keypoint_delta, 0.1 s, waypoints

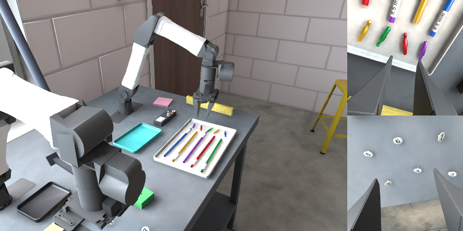R -185 466 387, -3 100 7, 49 -4 87, 75. L 111 524 927, -3 100 -1, -95 -2 32, 34. Camera 581, 0 49 87, 100 0 0

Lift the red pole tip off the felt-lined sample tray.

L502506501498500495501500505
